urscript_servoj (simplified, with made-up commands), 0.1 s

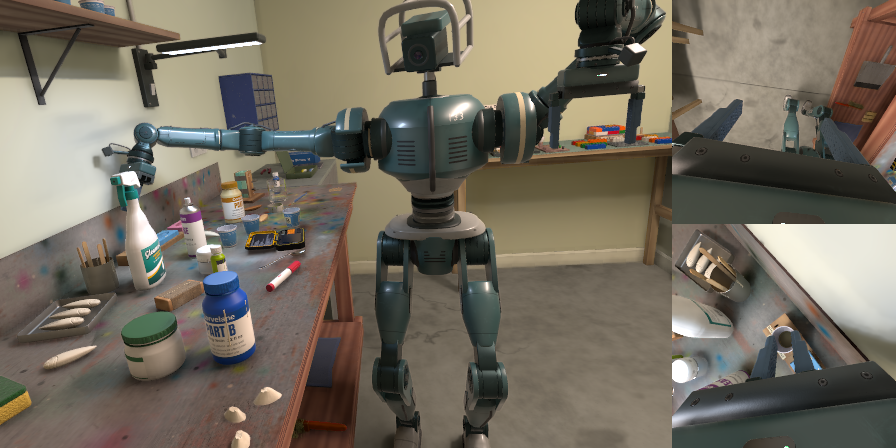R joints 79 103 -67 48 102 -76 -31, 261 -817 148, 49 -14 -86, -39 -92 -7, 21. L joints -22 139 37 98 134 -88 33, 416 274 270, 0 0 -100, 0 -100 0, 110. Torso joints 382. Base. Camera 1250 -5 392, -93 -22 -29, -20 98 -10
right: servoj([1.3773, 1.7896, -1.1715, 0.8450, 1.7874, -1.3328, -0.5361])
right: rq_move(206)
left: servoj([-0.3893, 2.4187, 0.6500, 1.7128, 2.3416, -1.5398, 0.5744])
left: rq_move(0)
set_torso([0.382])
set_base([0.000, 0.000, 0.0000])

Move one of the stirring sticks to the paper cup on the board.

right: servoj([1.3778, 1.7914, -1.1721, 0.8463, 1.7886, -1.3327, -0.5365])
left: servoj([-0.3872, 2.4177, 0.6499, 1.7148, 2.3415, -1.5402, 0.5753])
set_base([0.005, 0.000, 0.0025])
